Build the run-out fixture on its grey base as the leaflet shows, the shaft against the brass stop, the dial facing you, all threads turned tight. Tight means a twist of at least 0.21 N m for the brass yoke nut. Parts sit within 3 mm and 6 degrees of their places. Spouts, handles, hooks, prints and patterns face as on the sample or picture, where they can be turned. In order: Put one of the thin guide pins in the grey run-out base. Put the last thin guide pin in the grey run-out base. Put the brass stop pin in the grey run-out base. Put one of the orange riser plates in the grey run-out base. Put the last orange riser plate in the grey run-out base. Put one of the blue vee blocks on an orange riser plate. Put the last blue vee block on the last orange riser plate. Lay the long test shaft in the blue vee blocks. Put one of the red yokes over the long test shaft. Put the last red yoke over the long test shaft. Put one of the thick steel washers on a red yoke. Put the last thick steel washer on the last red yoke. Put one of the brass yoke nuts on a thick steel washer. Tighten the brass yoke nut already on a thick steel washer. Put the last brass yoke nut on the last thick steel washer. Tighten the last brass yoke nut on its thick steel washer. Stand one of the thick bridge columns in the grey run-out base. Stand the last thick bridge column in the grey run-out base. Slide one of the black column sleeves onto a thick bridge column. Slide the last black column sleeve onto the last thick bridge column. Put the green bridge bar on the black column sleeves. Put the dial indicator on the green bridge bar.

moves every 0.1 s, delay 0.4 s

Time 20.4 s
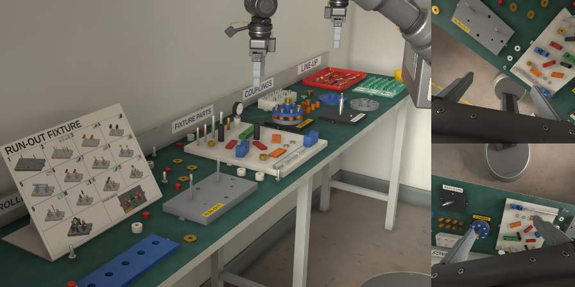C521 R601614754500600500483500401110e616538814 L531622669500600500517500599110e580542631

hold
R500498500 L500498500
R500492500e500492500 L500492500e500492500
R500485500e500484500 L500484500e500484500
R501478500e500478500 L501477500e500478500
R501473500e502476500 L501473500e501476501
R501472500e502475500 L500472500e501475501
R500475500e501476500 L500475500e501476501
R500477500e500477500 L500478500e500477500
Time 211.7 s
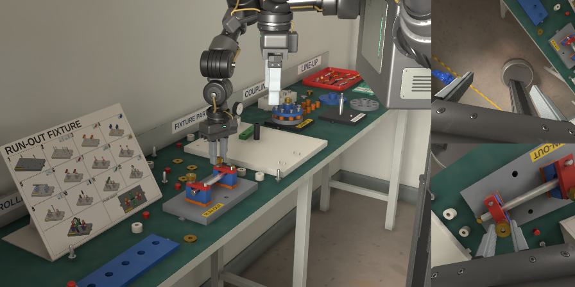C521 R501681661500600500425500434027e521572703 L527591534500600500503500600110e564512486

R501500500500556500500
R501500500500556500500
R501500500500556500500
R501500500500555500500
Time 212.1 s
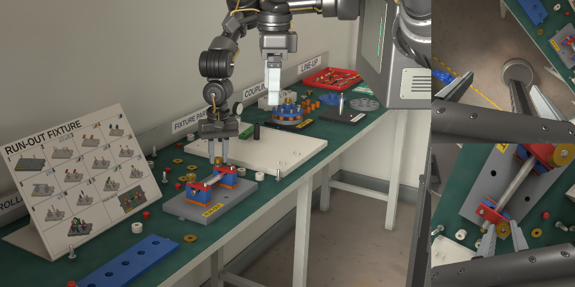C521 R501681661500600500400500496027e522577706 L527591534500600500503500600110e564512486

R501500500500555500500e503510504
R501500500500554500500
R501500500500542500500
R501500500500529500500
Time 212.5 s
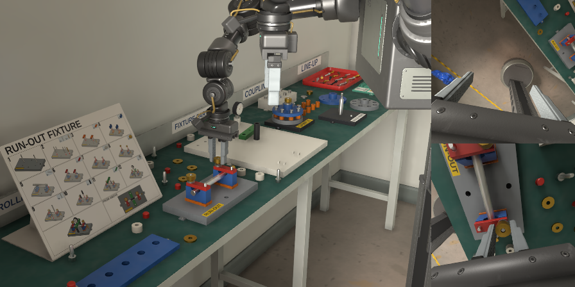C521 R501681661500600500426500567027e524582709 L526591534500600500503500600110e564512486

R501500500500521500500
R501500500500518500500
R501500500500518500500
R501500500500521500500
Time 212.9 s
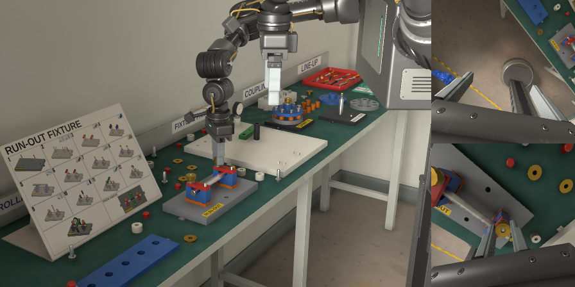C521 R501681661500600500477500597027e525586710 L527591534500600500503500600110e565512486

R501500500500533500500
R501500500499546500500e500500501
R501500500499554500500
R501500500500556500500e499498499
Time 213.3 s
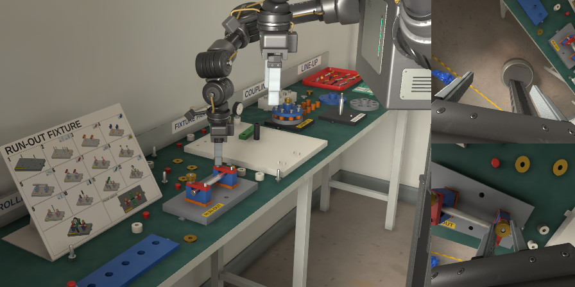C521 R501681661500600500505500600027e526587710 L527591534500600500503500600110e565512486

R501500500500556500500e500499500
R501500500500557500500e500500500
R501500500500557500500e500499500
R501500500499556500500
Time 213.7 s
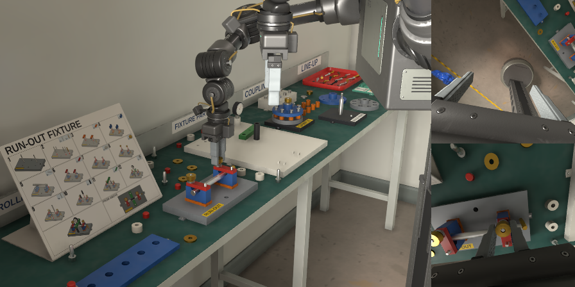C521 R501682661500600500568500574027e526588710 L527591534500600500503500600110e565512486

R501500500499556500500e500498501
R501500500500557500500
R501500500500557500500e499498499
R501500500500557500500e500499500
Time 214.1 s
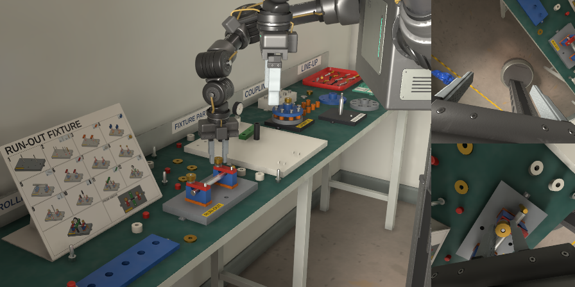C521 R501682661500600500600500504027e526588710 L527591534500600500503500600110e565512486

R501500500500556500500
R501499500499555500500e500500501
R501499500499556500500
R501499500500553500500
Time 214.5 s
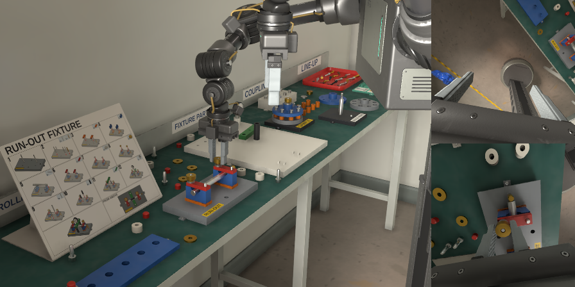C521 R501682661500600500573500431027e526588710 L527591534500600500503500600110e565512486

R501499500500535499500
R501499500499514500500
R501499500500503500500
hold
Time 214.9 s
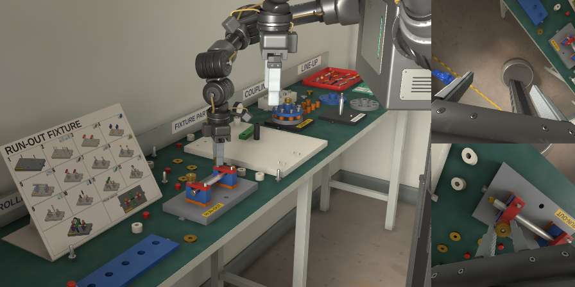C521 R501682661499600500505500400027e526590711 L527591534500600500503500600110e565512486

hold
R501499500500496500510e499496500
R501499500500489500507e498494499
R501499500500471500500
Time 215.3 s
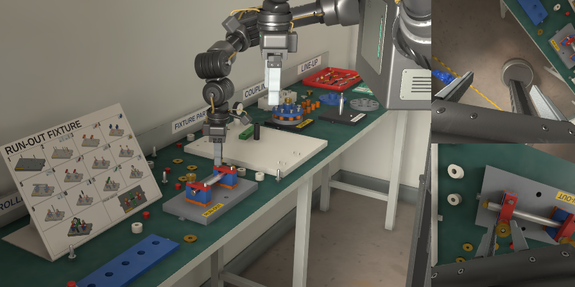C521 R501682661500600500492500400027e527591711 L527591534500600500503500600110e565512486

R500500500500453500500
R499500500500443500500
R499500501500441500500e496487497
R500500500500441500500
R500499500500441500500
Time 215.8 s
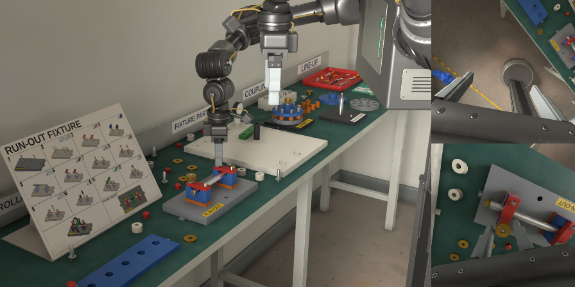C521 R502682661500600500519500402034e526588711 L527591534500600500503500600110e565512486

R501500500500440500500e495487493
R500499500500440500500
R500500500500440500500
R500500500500441501500e496486494
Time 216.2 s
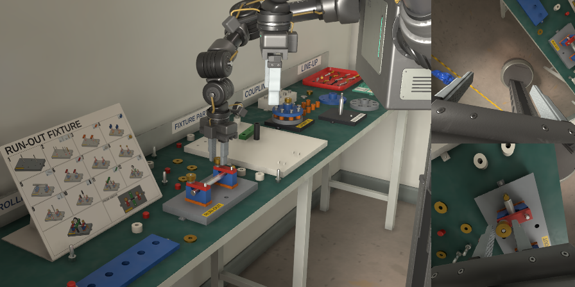C521 R501682661500600500585500447034e524583709 L527591534500600500503500600110e565512486

R500500500500442501500
R500499500500441500500
R500499500500440500500
R500500500500440500500e499495497
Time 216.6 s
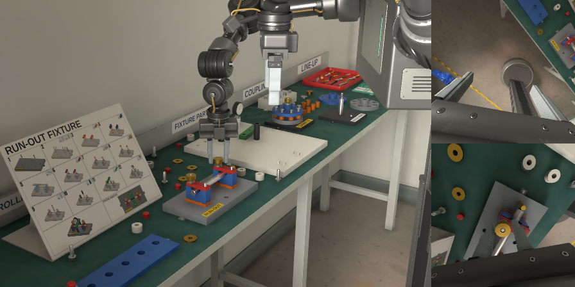C521 R502682661500600500596500529034e523578707 L527591534500600500503500600110e565512486

R500500500500441500500e500502500
R500500501500441500500
R500500501500440501500e500502501
R500499500500439501500
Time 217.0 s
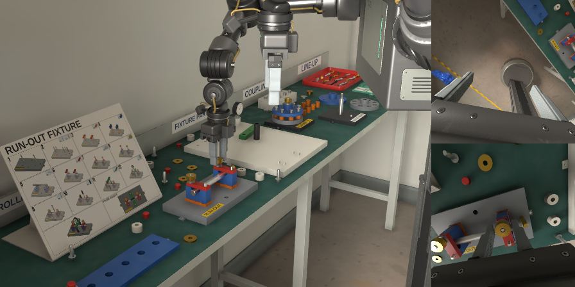C521 R501681661500600500544500590034e521573704 L527591534500600500503500600110e565512486

R501500500500440500500e500502500
R500500500500440500500e501503502
R500500500500441500500
R500500500500440500500e500500500
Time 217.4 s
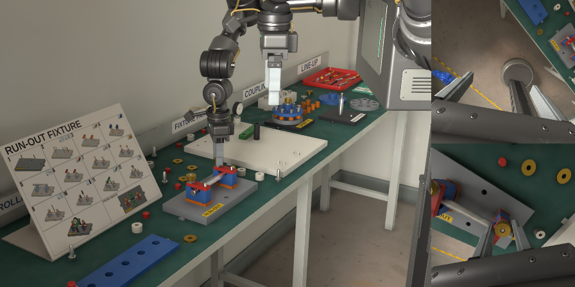C521 R501682661500600500463500593034e521573705 L527591534500600500503500600110e565512486

R500499500500440500500
R501501500500440500500e501503502
R500499500500441501500
R500500500500445500489
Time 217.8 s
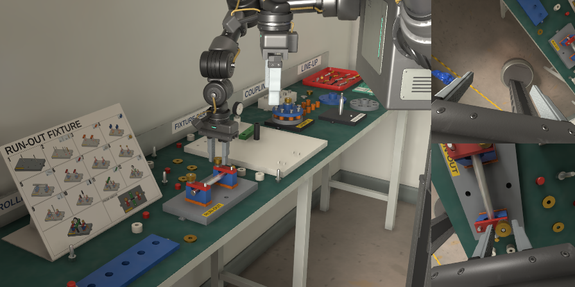C521 R501681661500600500406500535034e521573704 L527591534500600500503500600110e565512486

R500500500500465500500
R500500500500491500500
R500499500500521500500
R500499501500544500493
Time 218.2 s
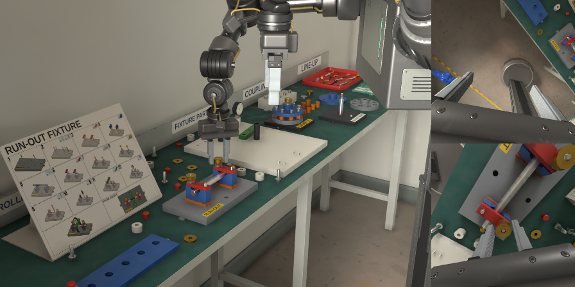C521 R501681661500600500411500454034e521572704 L527591534500600500503500600110e565512486

R500499501500555500500
R500499501500558500500
R501499501500557500500
R501499501500558500500
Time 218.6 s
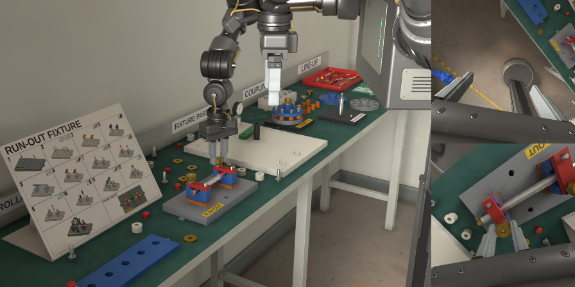C521 R501682661500600500412500453027e521574704 L527591534500600500503500600110e565512486

R501499501500558500500
R501499501500558500500
R501499501500558500500
R501499501500557500500
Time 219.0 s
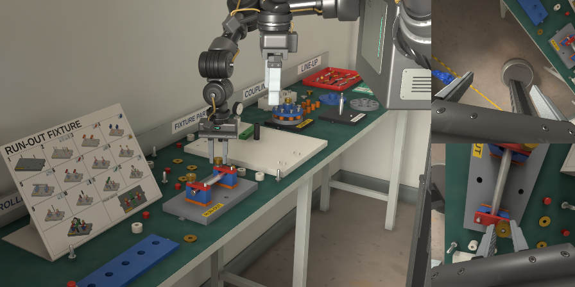C521 R501682661500600500405500531027e523579708 L527591534500600500503500600110e565512486

R501499501500558500500
R501499500499558500500e503509503
R501499500499557500500
R501499500500557500500e501502501
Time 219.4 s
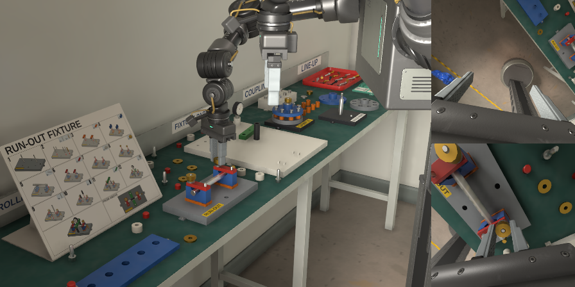C521 R501682661500600500457500590027e525585709 L526591534500600500503500600110e565512486

R501499500500557500500e500501500
R501499500499558500500e499495501
R501499500499558500500
R501499500500558500500e500499500
